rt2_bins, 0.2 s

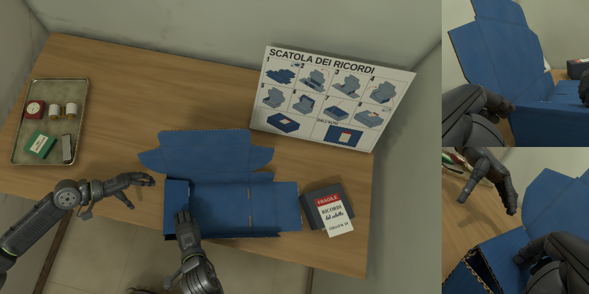R 528 -83 849, 23 22 -95, 81 50 31, 70, tips 13 -2 104, 17 81 106, 4 81 105, -11 82 102, -23 82 89. L 590 65 861, -6 -67 -74, -83 45 -33, 81, tips 13 10 103, 18 -88 104, 3 -90 106, -10 -90 102, -24 -87 86. Base. Camera 495 -219 1769, 32 10 -94, 27 -96 -1

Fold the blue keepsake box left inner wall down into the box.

0 128 128 128 128 128 128 35 128 128 128 128 128 128 128 128 128 128 128 128 128 128 128 131 130 126 118 150 143 0 128 128 128 128 128 128 128 128 128 128 128 128 128 127 127 128 128 128
